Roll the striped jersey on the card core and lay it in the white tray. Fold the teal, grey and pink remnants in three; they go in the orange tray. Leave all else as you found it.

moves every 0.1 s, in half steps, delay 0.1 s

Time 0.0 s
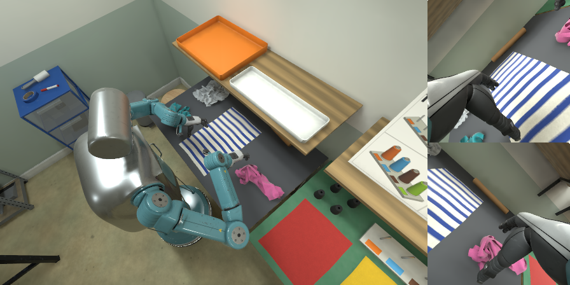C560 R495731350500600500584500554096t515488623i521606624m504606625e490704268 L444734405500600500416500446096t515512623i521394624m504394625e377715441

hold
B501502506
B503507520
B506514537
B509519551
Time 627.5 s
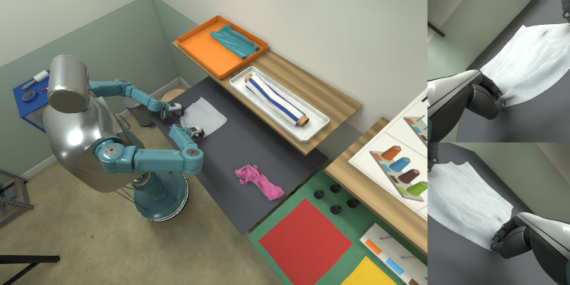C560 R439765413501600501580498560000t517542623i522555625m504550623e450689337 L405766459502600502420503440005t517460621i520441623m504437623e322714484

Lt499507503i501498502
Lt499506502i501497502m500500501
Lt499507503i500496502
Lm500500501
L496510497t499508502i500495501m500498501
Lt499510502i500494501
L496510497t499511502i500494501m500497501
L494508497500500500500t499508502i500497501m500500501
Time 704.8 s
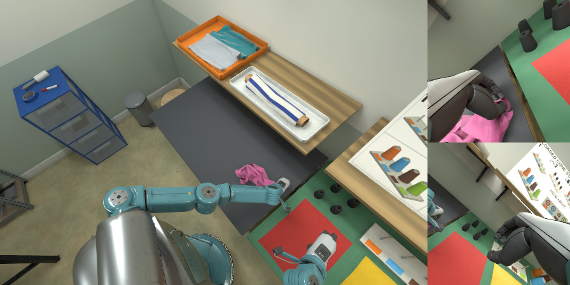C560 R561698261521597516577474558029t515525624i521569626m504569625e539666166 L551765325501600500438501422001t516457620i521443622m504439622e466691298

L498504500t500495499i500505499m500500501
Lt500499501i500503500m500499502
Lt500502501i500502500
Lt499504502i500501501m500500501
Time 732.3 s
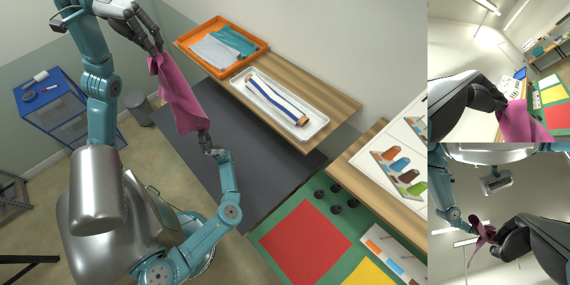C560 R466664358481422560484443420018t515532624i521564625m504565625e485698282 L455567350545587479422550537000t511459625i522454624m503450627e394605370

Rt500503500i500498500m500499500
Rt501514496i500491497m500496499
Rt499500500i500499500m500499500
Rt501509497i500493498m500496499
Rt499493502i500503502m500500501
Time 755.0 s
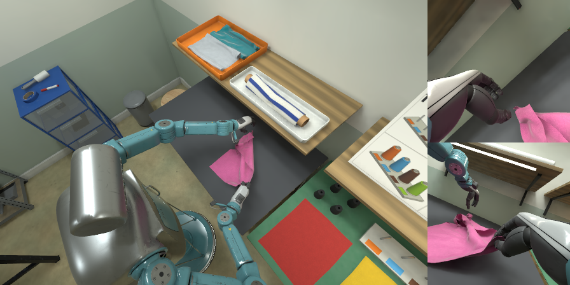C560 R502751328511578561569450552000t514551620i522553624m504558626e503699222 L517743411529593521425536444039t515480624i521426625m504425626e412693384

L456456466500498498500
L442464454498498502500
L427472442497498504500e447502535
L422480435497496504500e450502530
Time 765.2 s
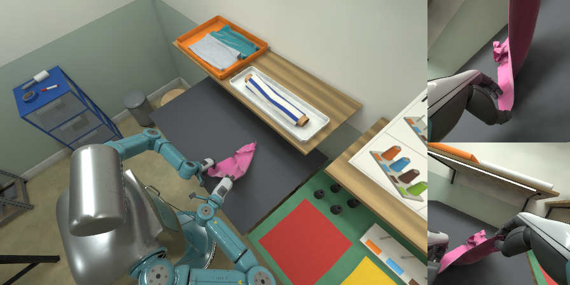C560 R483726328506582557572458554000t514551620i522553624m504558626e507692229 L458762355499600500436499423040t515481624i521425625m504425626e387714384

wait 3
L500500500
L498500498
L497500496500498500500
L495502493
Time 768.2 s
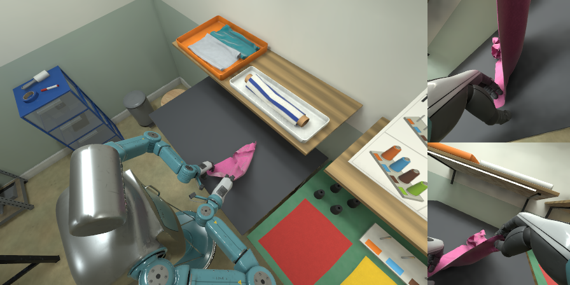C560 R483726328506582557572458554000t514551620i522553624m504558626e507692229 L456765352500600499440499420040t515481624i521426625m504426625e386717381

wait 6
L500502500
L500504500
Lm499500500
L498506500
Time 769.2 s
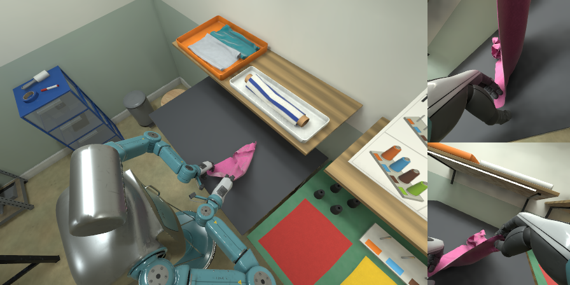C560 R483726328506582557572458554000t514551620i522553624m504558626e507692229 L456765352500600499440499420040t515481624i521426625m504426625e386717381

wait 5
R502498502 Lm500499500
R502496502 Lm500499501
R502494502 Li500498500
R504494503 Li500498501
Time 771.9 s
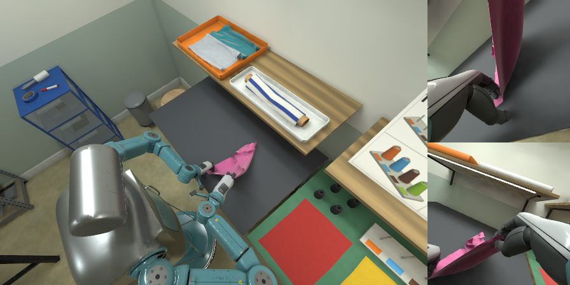C560 R484723330506582557572458554000t514551620i522553624m504558626e508691230 L456765352500600499440499420040t515481624i521426626m504426625e386717381

R505498505 Lm500498500
R507498505
R509498505500500502500
R509498505
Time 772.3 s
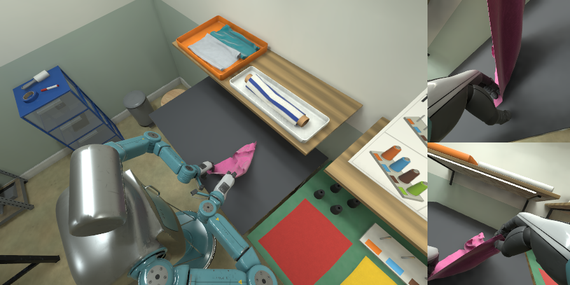C560 R486722331505582557573458554000t514551620i522553624m504558626e508690230 L456765352500600499440499420040t515481624i521426626m504425625e386717381

R507498505 Li501499499
Lm500499500
R502500502
L498504500m500499501
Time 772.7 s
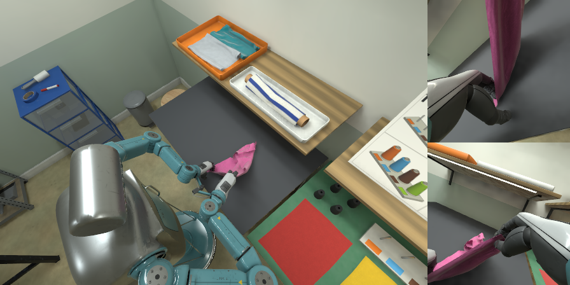C560 R487722332505582557573458554000t514551620i522553624m504558626e508690231 L456765352500600499440499420040t515481624i522425624m504425625e386717381

Li500499501
Lm500500501
L498506500
Li499500501
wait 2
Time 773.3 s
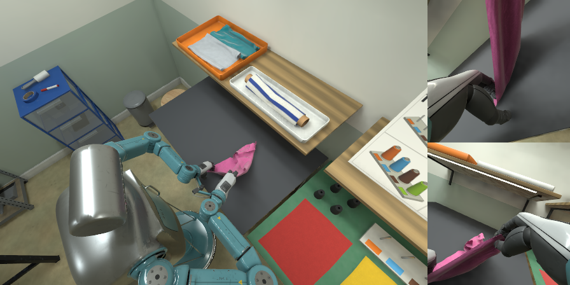C560 R487722332505582557573458554000t514551620i522553624m504558626e508690231 L456765352500600499440499420040t515481624i521426626m504425625e386717381

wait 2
L498506500
L498504502t500498500i500503499m500501500
L499504504t501488498i500510498m500504499
L501504504t500496500i500505500m500505500
L503504504t500497500i500502500m500502500
L503504504t501491498i500506499m500504499
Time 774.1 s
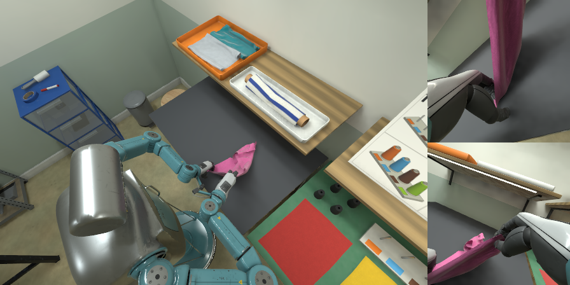C560 R487722332505582557573458554000t514551620i522553624m504558626e508690231 L456765352500600499440499420029t515474624i521432625m504429625e386717381

L503504504t500498500i500501500m500504500
L503504504t500499501i500502501
L503502504t499501502m500503501
Lt499498501i500502501m500504501
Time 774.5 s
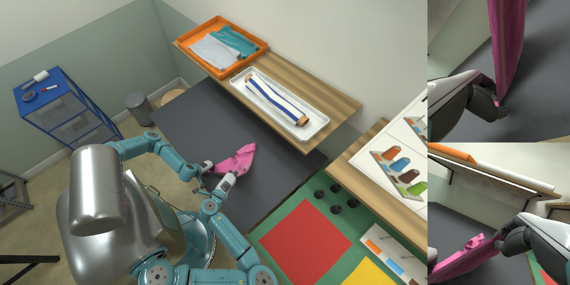C560 R487722332505582557573458554000t514551620i522553624m504558626e508690231 L457765353499600499440499420022t516472624i521436625m504433625e386717382

L503504504t500496500m500504500
L503504506t500495500i500503500m500505500
L503504506t500497499i500501500m500501500
L503504504t501489497i500505498m500503499
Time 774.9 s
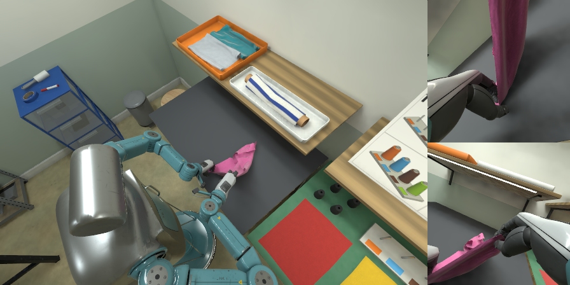C560 R487722332505582557573458554000t514551620i522553624m504558626e508690231 L458765354499600499440499420013t515468624i521441625m504438625e386716382

L503504504t500496500i500502501m500504501
L503502504m500503501
L503502504t499500501i500500501m500503501
L503504504t499497501i500503501m500504501
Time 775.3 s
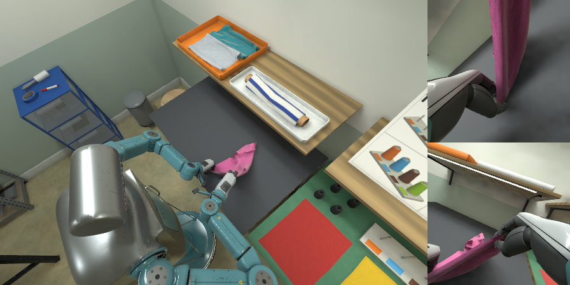C560 R487722332505582557573458554000t514551620i522553624m504558626e508690231 L459765355499600499440498420004t516463624i521445625m504443625e386716382

Lt500496500m500504500
Lt500495500i500503501m500504500
Lt500493499i500505499m500505500
Lt500494500i500505499m500505500
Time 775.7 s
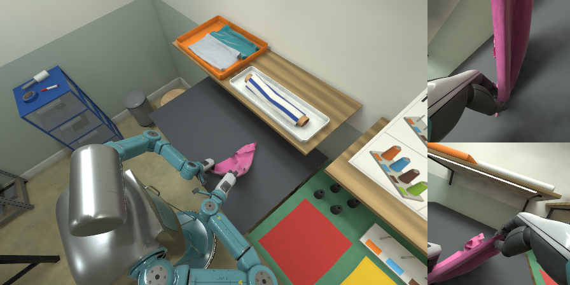C560 R487722332505582557573458554000t514551620i522553624m504558626e508690231 L459765356499600499440499420000t515462625i521448626m504447625e386716382

Lt500497499i500502500m500506500
Lt501487495i499508497m500504498
Lt502473489i498516493m501508495
Lt504461482i497522489m501511493
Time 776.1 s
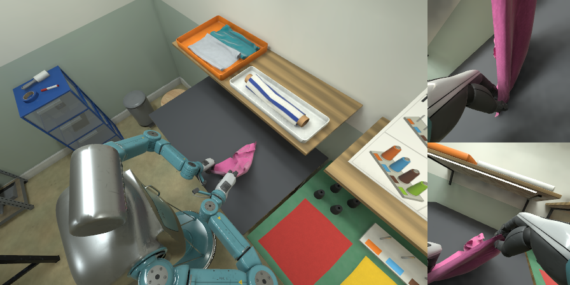C560 R487722332505582557573458554000t514551620i522553624m504558626e508690231 L459765356499600499440499420000t515464626i521451625m504450626e386716382

Lt504459480i497522488
Li496521489
Lt505462481i496523488
hold
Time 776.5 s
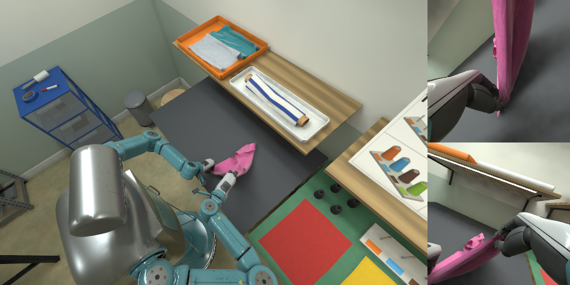C560 R487722332505582557573458554000t514551620i522553624m504558626e508690231 L459765355499600498440498420000t515460625i522450626m504454624e386716382

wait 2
R502500498 L497494504504502499500
R503498496 L497482508506502497500
R505496495 L499464510507504495500
R505496493 L498452512509506493500
R508494489 L498442514511508491500
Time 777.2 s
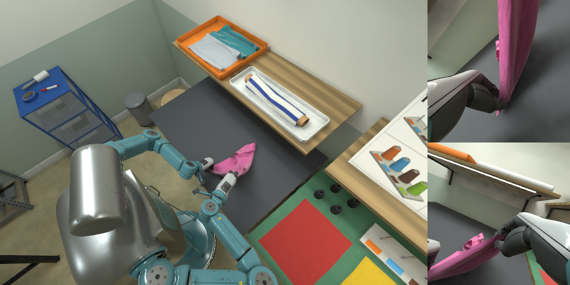C560 R487722331505582557573458554000t514551620i522553624m504558626e508689229 L459760357502600503438503422000t515459625i522450626m504454623e386714384

R510492487 L498438514509510491500
R512488483e504482482 L498436516509510493500e499470526
R515486482498502500500 L498434516507510493500e501466526
R517484480 L500434514507510493500
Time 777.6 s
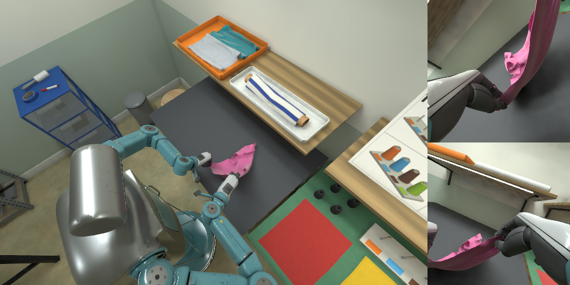C560 R490720328505582557573458554000t514551620i522553624m504558626e509686225 L458746361508599509433513427000t515459625i522450626m504454623e385708390

R515482482 L500434512507510493500
R512480483498500500500 L503436510507510493500
R512478487 L505436509505510493500
R513474490498500502500 L507434507505510493500e506468517
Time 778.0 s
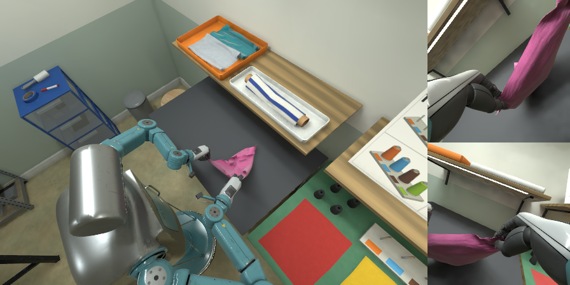C560 R493716324506583555573459554000t514551620i522553624m504558626e509682220 L459732363515598513429520433000t515459625i522450626m504454623e384703393

R513470492496498501500 L509434505503508492500e508466517
R511466493 L511434506501508490500
R511462493 L511436508501508490500
R511458493498500500500 L511434508501506490500
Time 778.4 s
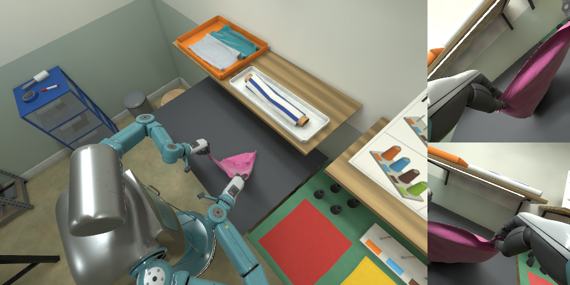C560 R495709323505584554573460556000t514551620i522553624m504558626e510677217 L461718365522597514426526438000t515459625i522450626m504454623e386696397

R511454495 L511434506501506490500
R509452495496498499500 L509434505501508490500
R508452497e503462496 L507434505501508492500e504466513
R506450499 L506434503501506492500e509464511
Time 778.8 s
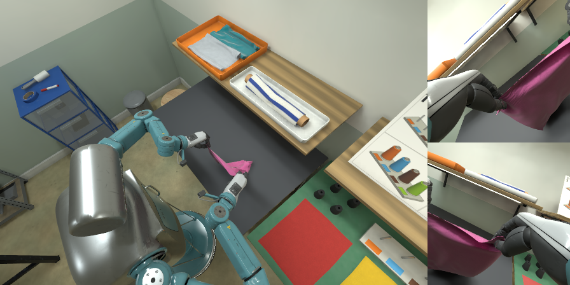C560 R497699321504585553572461557000t513551620i522553624m504558626e510670216 L463704366529595514425532442000t515459625i522450626m504454623e387690399

R506450499498500500500 L504434501499506494500e513466508
R504446497 L504434501e517468506
R504444497498500500500 L504434503498504498500e518466504
R506442499 L504432501e520462503
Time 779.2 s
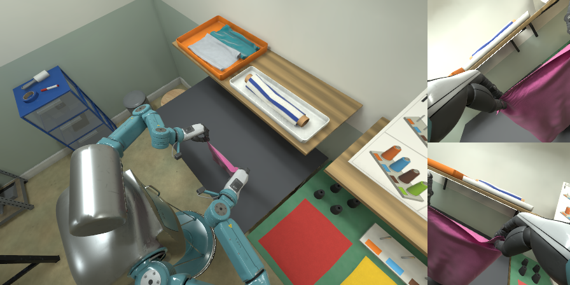C560 R498688321505585552572461558000t513551620i522553624m504558626e510663216 L465690366533594512424534445000t514459625i522450626m504454623e390683400

R506442499498500500500 L502432500500502498500e515450506
R504438499498500500500 L502432500501504496500e503434510
R502436498 L502434500499504496500e494426511
R502432500498500500500 L502434500e495430509
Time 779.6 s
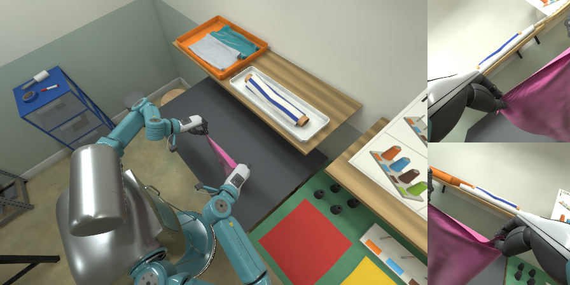C560 R499676321505586551572462558000t513551620i522553624m504558626e510656216 L465675366536593511423536447000t514459625i522450626m504454623e392670402

R502432500 L502432500498504498500e493434505
R502436498498500500500 L502438500498504498500e496448501
R502440498 L500444500e502462498
R502452500498500498500 L500456500498502498500
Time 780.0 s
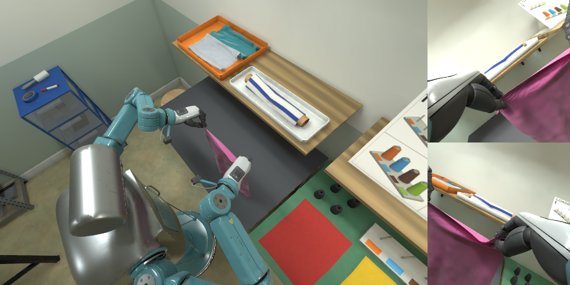C560 R500662320505587550572462559000t513551620i522553624m504558626e509649217 L466662366537592510423536448000t514459625i522450626m504454624e391659402

R500466500 L500468500
R500482500 L500484500500502498500
hold
hold
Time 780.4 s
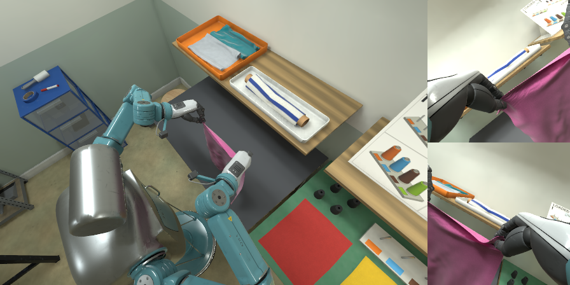C560 R500655321505587549571462559000t513551620i522553624m504558626e509646218 L466656366538592509423537449000t514459625i522450626m504454624e392657402

hold
hold
hold
hold
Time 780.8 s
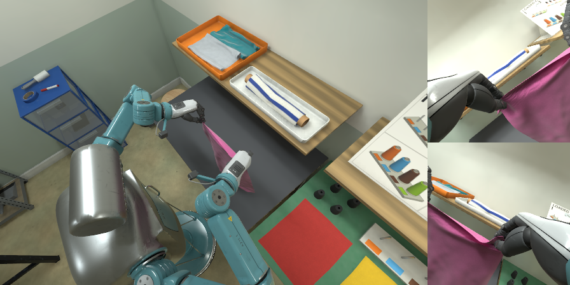C560 R500656321505587549571462559000t513551620i522553624m504558626e509646218 L466656366538592509423537449000t514459625i522450626m504454624e392657402

hold
hold
hold
hold
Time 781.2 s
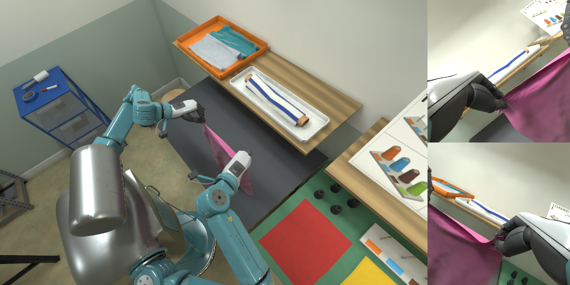C560 R500656321505587549571462559000t513551620i522553624m504558626e509646218 L466656366538592509423537449000t514459625i522450626m504454624e392657402

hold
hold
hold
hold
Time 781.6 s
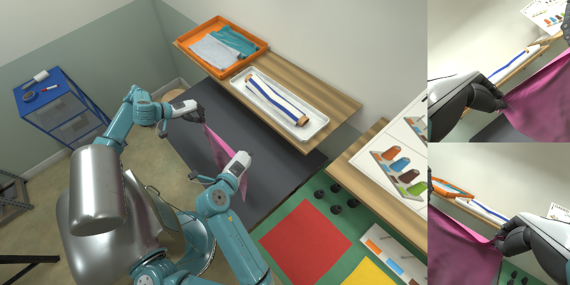C560 R500656321505587549571462559000t513551620i522553624m504558626e509646218 L466656366538592509423537449000t514459625i522450626m504454624e392657402

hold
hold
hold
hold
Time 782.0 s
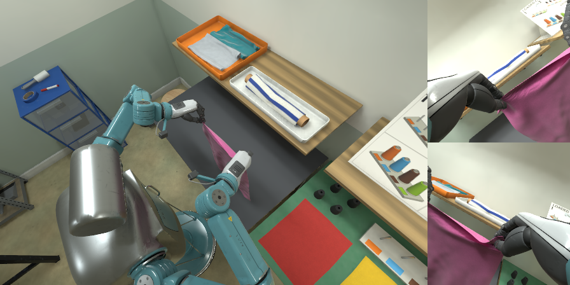C560 R500656321505587549571462559000t513551620i522553624m504558626e509646218 L466656366538592509423537449000t514459625i522450626m504454624e392657402

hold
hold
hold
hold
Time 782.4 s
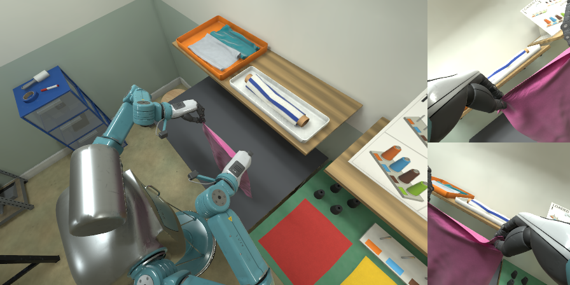C560 R500656321505587549571462559000t513551620i522553624m504558626e509646218 L466656366538592509423537449000t514459625i522450626m504454624e392657402

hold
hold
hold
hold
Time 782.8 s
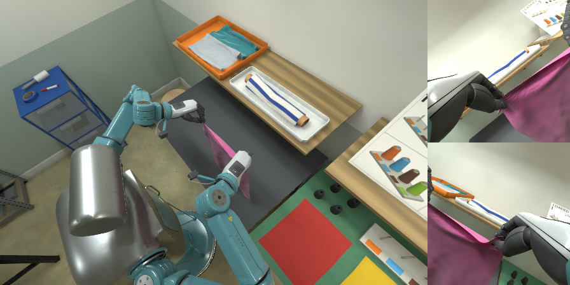C560 R500656321505587549571462559000t513551620i522553624m504558626e509646218 L466656366538592509423537449000t514459625i522450626m504454624e392657402

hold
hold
B500502500
B499508500
B497516500
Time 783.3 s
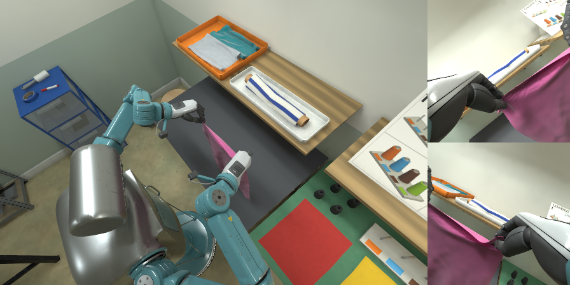C560 R500656321505587549571462559000t513551620i522553624m504558626e508646219 L466656366538592509423537449000t514459625i522450626m504454624e391657403

B495525500
B494534501
B494541501
B493547500
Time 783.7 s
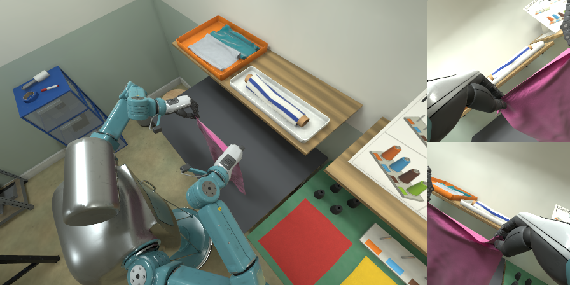C560 R490656329505587549571462559000t513551620i522553624m504558626e498646229 L456656375538592509423537449000t514459625i522450626m504454624e380657413

B491553500
B490558501
B490562501
B489565501
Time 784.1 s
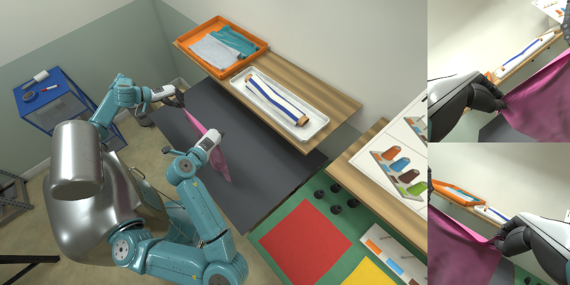C560 R473655347505587549571462559000t513551620i522553624m504558626e479646247 L438656392538592509423537448000t514459625i522450626m504454624e362657431

B489567500
B489567500
B489567501
B489565501
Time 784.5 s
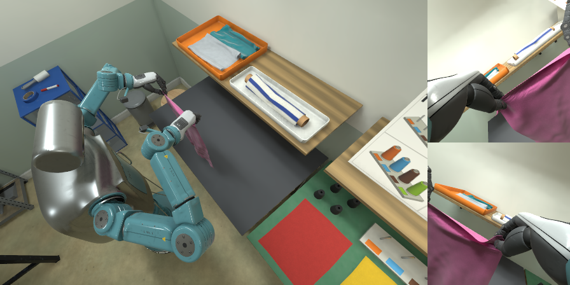C560 R451656368505587549571462559000t513551620i522553624m504558626e458646269 L416656413538592509423537448000t514459625i522450626m504454624e339657452

B490563501
B490559501
B491554500
B492548500
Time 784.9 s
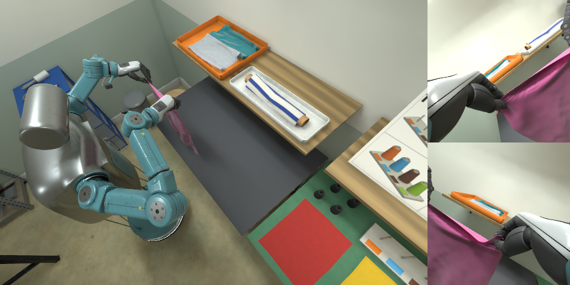C560 R430656388505587549571462560000t513551620i522553624m504558626e438646287 L396656433538592509423537448000t514459625i522450626m504454624e320657470

L502500498 B493542501
B494535501
B496527500
B497519500
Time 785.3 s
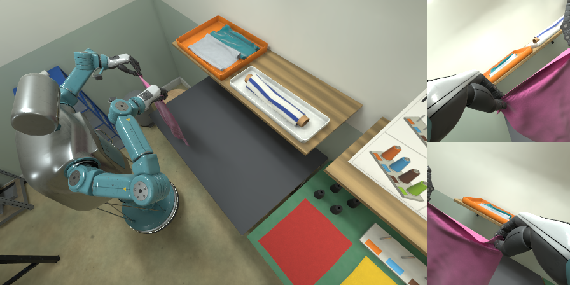C560 R417655400505587549571462560000t513551620i522553624m504558626e427646299 L383656446538592509423537448000t514459625i522450626m504454624e308657482

B498510500
hold
hold
hold
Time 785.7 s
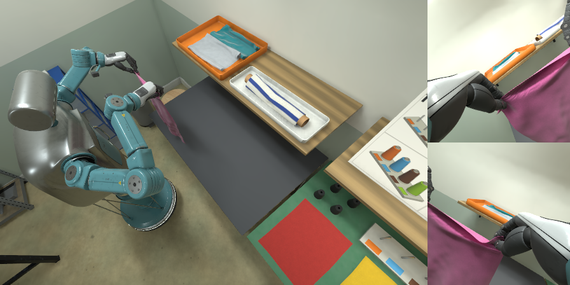C560 R415655403505587549571462560000t513551620i522553624m504558626e425646301 L380656448538592509423537448000t514459625i522450626m504454624e306657483

hold
hold
hold
hold
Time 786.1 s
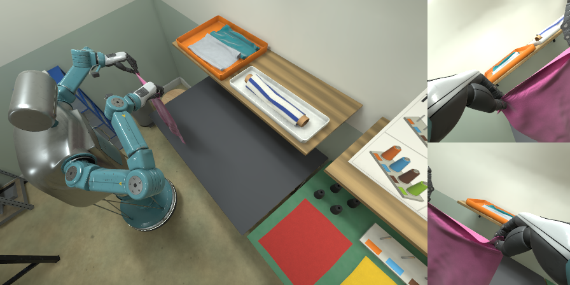C560 R415656403505587549571462560000t513551620i522553624m504558626e425646301 L380656448538592509423537448000t514459625i522450626m504454624e306657483

hold
hold
hold
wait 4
R500510500 L500506500
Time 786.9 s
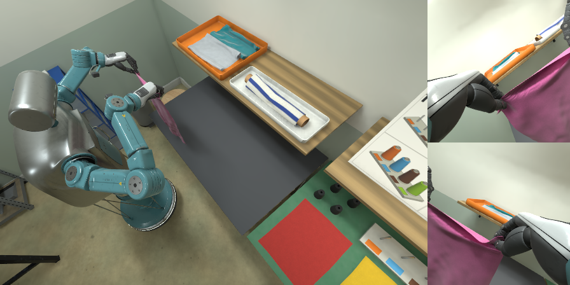C560 R415656403505587549571462560000t513551620i522553624m504558626e425646301 L380656448538592509423537448000t514459625i522450626m504454624e306657483

R500520500 L502512500
R504530501498502500500 L504520501502500502500
R506538501496502497500 L508524501
R508544501496502497500 L510528503504500501500
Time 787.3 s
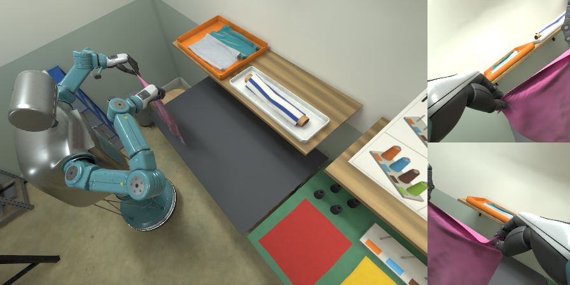C560 R415661403506587548571462559000t513551620i522553624m504558626e425649300 L381660448537592510423537448000t514459625i522450626m504454624e306659483

R510544503496502497500 L513530506504498501500
R513542508 L515532510
R517538510498502500500 L518530513
R522532515 L524528517
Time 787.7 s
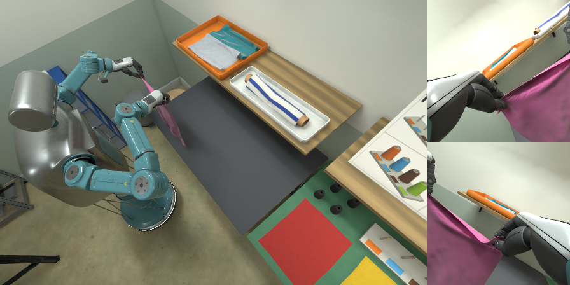C560 R418670404508588547571462559000t513551620i522553624m504558626e426653301 L384667450537592512423537448000t514459625i522450626m504454623e306663484

R528530518 L530528520
R533528523e503510508 L535528523
R539526525 L537526525
R541524526 L539526527
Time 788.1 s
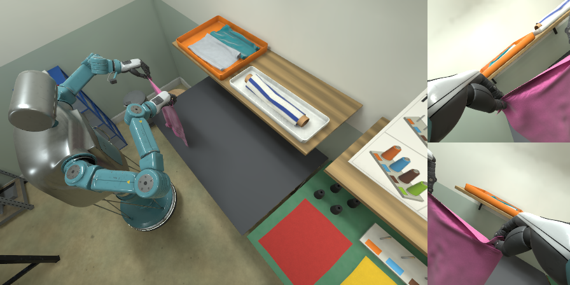C560 R425676409508588546571463559000t513551620i522553624m504558626e427656303 L391672455537592512423537448000t514459625i522450626m504454623e306667483

R539526525 L539526527
R537526525 L539528527
R535528523 L535530525
R535528523 L533530523e502510498
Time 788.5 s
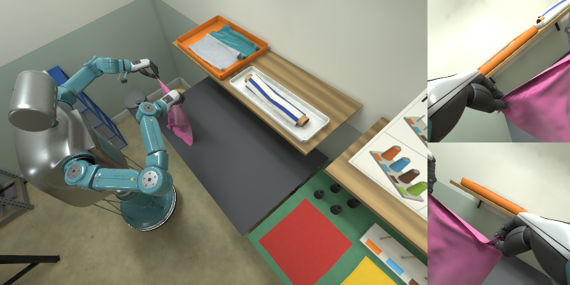C560 R433682415507588546571463559000t513551620i522553624m504558626e428660306 L399678461537592512423537448000t514459625i522450626m504454624e308671483

R533528523 L533528523
R534528521 L533528523
R534530521 L533530523
R534530521 L533532523
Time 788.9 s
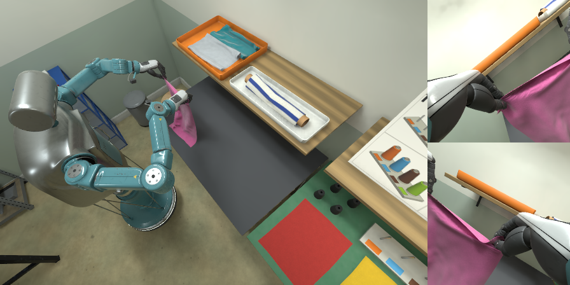C560 R440688419507588546571463559000t514551620i522553624m504558626e428663310 L406685465537592512423537448000t514459625i522450626m504454624e309673482

R532532520e502508518 L533532523
R530532520 L531532522
R530532520 L529532522
R528532518 L528534520
